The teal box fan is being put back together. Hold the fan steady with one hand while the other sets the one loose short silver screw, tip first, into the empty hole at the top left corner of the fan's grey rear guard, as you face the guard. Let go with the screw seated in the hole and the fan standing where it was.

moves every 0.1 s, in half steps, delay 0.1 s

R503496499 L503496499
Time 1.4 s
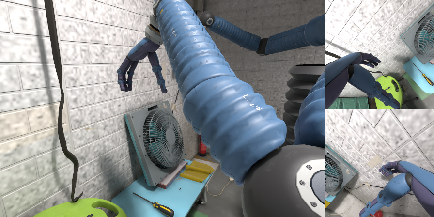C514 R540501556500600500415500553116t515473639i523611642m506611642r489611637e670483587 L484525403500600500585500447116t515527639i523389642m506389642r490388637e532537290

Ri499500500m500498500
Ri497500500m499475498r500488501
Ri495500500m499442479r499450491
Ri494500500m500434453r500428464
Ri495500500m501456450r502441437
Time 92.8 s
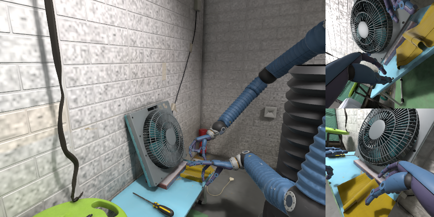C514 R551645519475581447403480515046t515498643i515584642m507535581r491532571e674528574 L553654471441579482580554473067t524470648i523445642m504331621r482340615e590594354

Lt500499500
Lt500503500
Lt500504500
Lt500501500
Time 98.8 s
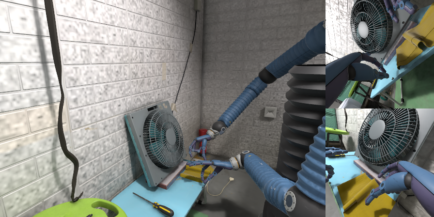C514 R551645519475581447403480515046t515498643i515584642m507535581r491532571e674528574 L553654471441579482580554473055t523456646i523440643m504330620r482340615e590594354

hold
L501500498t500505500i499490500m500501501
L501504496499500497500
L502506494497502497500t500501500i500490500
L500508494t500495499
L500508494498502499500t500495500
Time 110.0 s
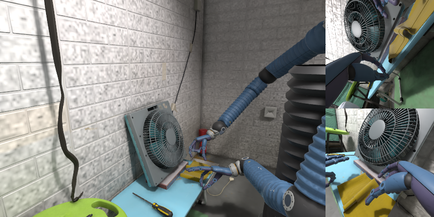C514 R551645519475581447403480515046t515498643i515584642m507535581r491532571e674528574 L552661469441578480579551466058t523456646i523436643m504330620r483340615e589594354

L489476501
L482482505
L475490507
L472494510
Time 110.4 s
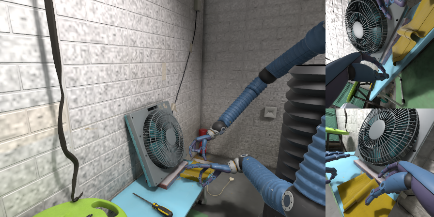C514 R551645519475581447403480515046t515498643i515584642m507535581r491532571e674528574 L550658470441578480579551466058t523456646i523436643m504330620r483340615e588594353

L472496510
L474496508
L477496507e483494513
L481496507
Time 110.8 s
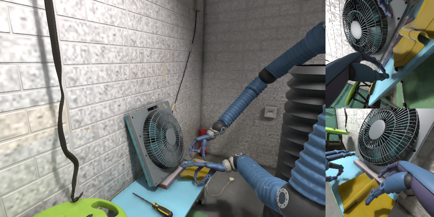C514 R551645519475581447403480515046t515498643i515584642m507535581r491532571e674528574 L544657472441578480579551466058t523456646i523436643m504330620r483340615e585593355

L488496505
L496498501
hold
hold
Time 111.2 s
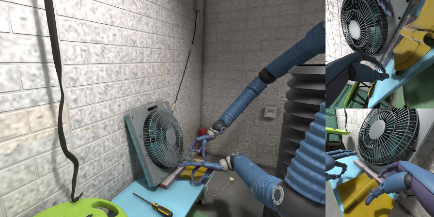C514 R551645519475581447403480515046t515498643i515584642m507535581r491532571e674528574 L541657473441578480579551466058t523456646i523436643m504330620r483340615e583592356

hold
L499494496498502499500
L497490491498506499500
R503490497497502501500 L492486485497510501500
R508484496494504500500 L492484480496514501500
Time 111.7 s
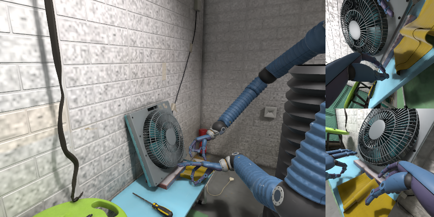C514 R551645519475581447403480515046t515498643i515584642m507535581r491532571e674528574 L541657472440578480578551465058t523456646i523436643m504330620r483340615e582592355

R511478493491508501500 L489478475494518498500
R511470491488510505500 L485470470492522498500
R515464486484512505500 L477464465492526498500
R511458485479516506500 L474460464492528499500e440468432
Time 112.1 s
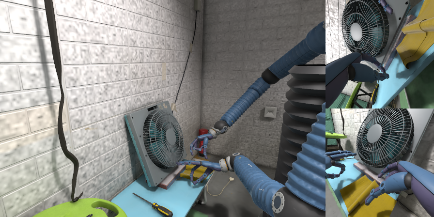C514 R553641517471577443404479521046t515498643i515584642m507535581r491532571e680529574 L538652467439577485573549452058t523456646i523436643m504330620r483340615e576589345

R510458482475518505500 L474456464492528499500e435462433
R506458483475518507500 L474454464490530497500
R500456481475518507500 L471450466490530497500
R498460480475518507500 L471450467490530499500
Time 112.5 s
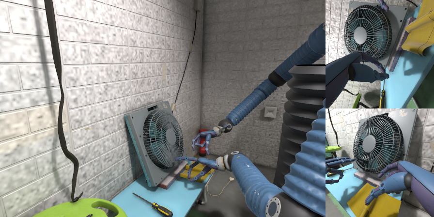C514 R554631514461565435409480535046t515498643i515584642m507535581r491532571e691533572 L532644460437577493562544435058t523456646i523436643m504330620r483340615e563582329

R494462479475520507500 L471448467490530499500
R490466480475520507500 L468444469492530498500e435438441
R488466479477518507500 L468442469492530498500e434432445
R483466480477518507500 L466442470490530497500e437430448
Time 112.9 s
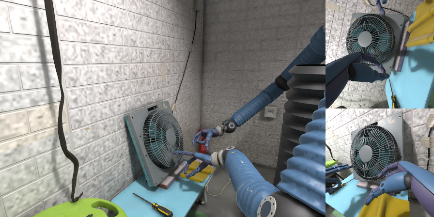C514 R552623510449551430415485551046t515498643i515584642m507535581r491532571e699540566 L526633454437578501546538419058t523456646i523436643m504330620r483340615e550570316

R482468477475520507500 L464440474490528497500e440426451
R480470477475520507500 L464436476490528497500e441422456
R478470478475518507500 L462434480490530497500e442418458
R474472475475518507500 L462436481490530497500e443418463
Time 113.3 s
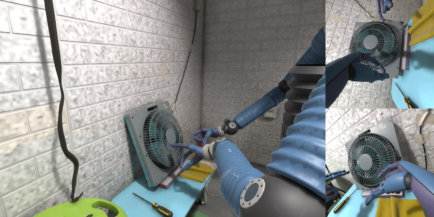C514 R548617506439537430423491563046t515498643i515584642m507535581r491532571e702547561 L520622450439579508530532410058t523456646i523436643m504330620r483340615e537554305

R472472476475520507500 L461432485492528498500e445416470
R472472476475520507500 L459430489492526498500
R471468474477518507500 L459430495492526498500
R469468471477518505500 L460430500492526498500
